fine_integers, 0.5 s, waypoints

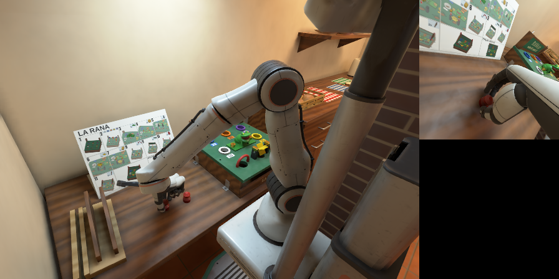R 411 267 32, 0 0 -100, 70 -71 0, 39, tips 21 37 177, 34 98 178, 9 97 178, -14 57 94, -30 55 85. Base. Camera -142 527 705, 64 -56 -52, -63 -77 5
41129,26738,3197,29027,11970,24,3916,2149,3690,17680,3395,9751,17782,932,9722,17756,-1409,5672,9351,-3017,5537,8458,0,0,0

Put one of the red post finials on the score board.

41160,26731,3226,29029,11969,25,2433,2160,4508,17681,3395,8997,17784,914,8967,17757,-1420,5755,9276,-2988,5546,8425,10,5,2
